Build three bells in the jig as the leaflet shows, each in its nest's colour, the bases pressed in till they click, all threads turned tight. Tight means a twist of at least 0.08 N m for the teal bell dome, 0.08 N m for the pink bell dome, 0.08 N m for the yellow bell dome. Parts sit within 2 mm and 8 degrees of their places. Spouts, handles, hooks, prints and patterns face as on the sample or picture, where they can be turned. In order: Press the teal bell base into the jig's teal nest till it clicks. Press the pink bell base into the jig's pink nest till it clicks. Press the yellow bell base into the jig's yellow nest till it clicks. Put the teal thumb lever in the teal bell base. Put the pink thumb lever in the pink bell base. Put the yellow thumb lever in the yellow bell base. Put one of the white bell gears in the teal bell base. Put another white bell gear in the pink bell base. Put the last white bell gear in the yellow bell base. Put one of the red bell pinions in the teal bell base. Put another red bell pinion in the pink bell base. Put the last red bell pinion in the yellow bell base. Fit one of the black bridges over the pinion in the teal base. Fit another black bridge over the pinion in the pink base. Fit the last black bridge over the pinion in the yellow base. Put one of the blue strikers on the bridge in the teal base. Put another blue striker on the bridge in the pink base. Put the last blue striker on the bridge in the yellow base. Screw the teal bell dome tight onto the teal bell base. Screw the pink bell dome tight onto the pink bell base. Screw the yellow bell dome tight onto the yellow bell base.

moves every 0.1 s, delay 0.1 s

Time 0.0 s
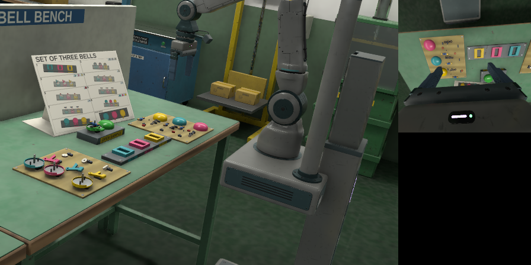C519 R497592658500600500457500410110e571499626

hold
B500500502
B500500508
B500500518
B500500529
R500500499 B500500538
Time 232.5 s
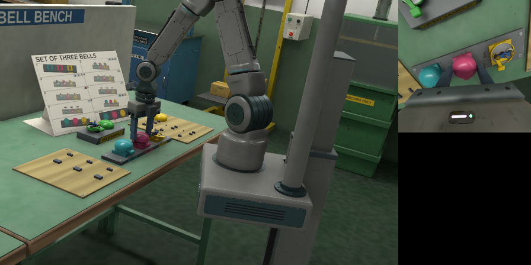C519 R472641623500600500565499576057e518509611

hold
hold
R500501500500511500504
R500501500500525500500
R500501500500541500500
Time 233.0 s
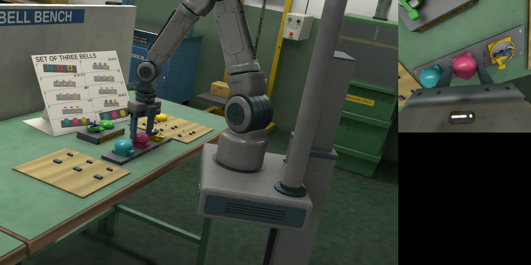C519 R472641623500600500572500569057e518509611

R500501500500552500500
R499501500500559500500
R499501500500560500500
R499501500500561500500
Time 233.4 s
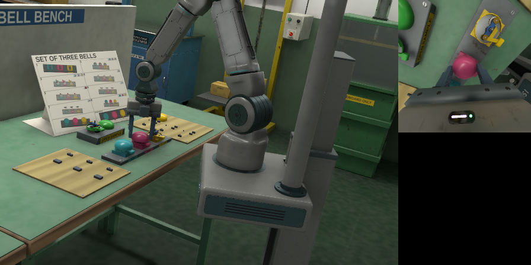C519 R471641622500600500600500505057e515508606

R499501500500561500500
R500501500500560500500
R500501500500560500500
R500501501500560500500
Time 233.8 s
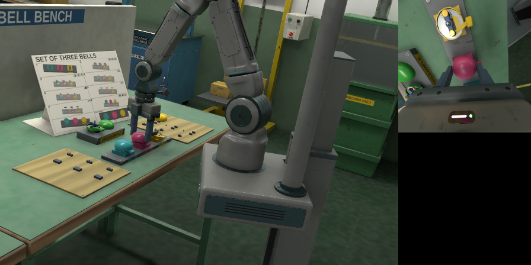C519 R471641622500600500571500429057e513508601

R500501501500561500500
R500501501500561500500
R500501501500560500500
R500501500500560500500
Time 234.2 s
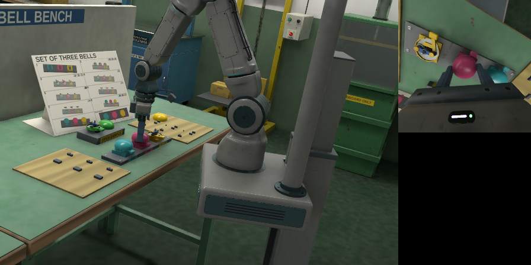C519 R471641623499600500495500400057e510508596

R500501500500560500500e491503482
R501501500500561500500
R501501500500561500500
R501501500500560500500
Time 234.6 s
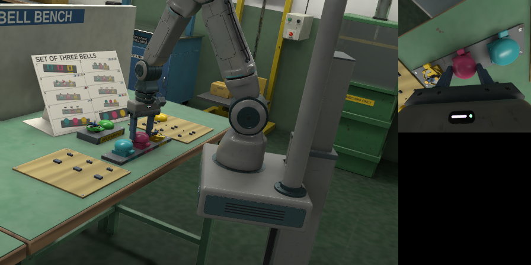C519 R471641623499600500423499437057e507509589

R501501500500560500500
R501501500500560500500
R501501500500560500500
R501501500500560500500
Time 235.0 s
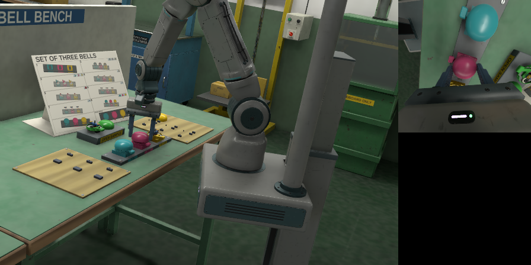C519 R471641623499600500401499515057e503510583

R501501499500560500500
R501501499500560500500
R501501499500560500500
R501501499500560500500
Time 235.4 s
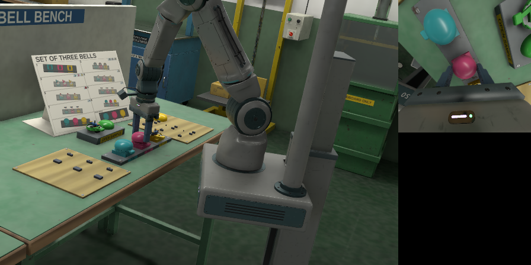C519 R471641622499600500445500583057e499513575

R500501499500558500500
R500501499500548500500
R500501499500535500500
R500501500500520500500
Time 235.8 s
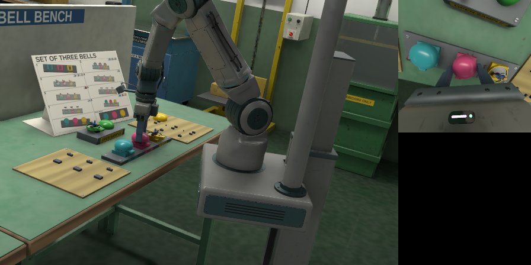C519 R471641622499600500514500599057e494517567

hold
hold
hold
R500501500500499500510
R500501500500499500509
